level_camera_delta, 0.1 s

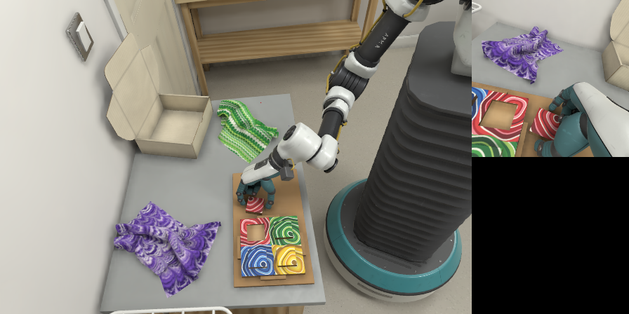R -32 775 445, -8 94 -33, -98 0 22, 36, tips 15 12 124, 15 82 126, 6 44 74, -10 40 66, -21 39 60. Base. Camera 1602, -9 78 61, 99 11 0

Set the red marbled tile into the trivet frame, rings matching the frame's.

R500500499500500500495t500505500i500495500m500500500r500500499l500500499 B500500500
